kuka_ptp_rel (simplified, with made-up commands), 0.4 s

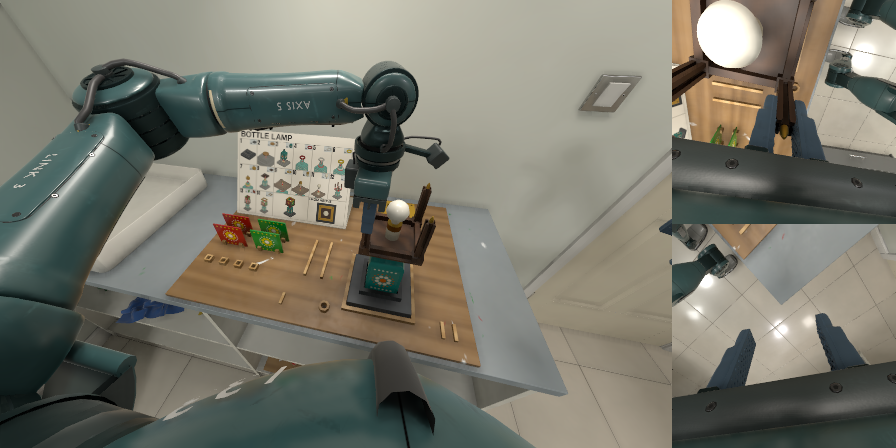R joints 107 73 -79 108 -75 114 -23, 379 -361 364, 0 1 -100, 88 -47 0, 63. L joints 103 19 -90 97 -77 94 -13, 419 22 289, 0 1 -100, -100 4 0, 15. Torso joints 414. Base. Head 12 43. Camera 110 17 567, 72 15 -68, 21 -98 0

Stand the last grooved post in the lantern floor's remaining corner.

L: PTP_REL {A1 0.07, A2 0.01, A3 0.03, A4 0.02, A5 0.05, A6 0.07, A7 0.03}
L: GRIP(27.6)
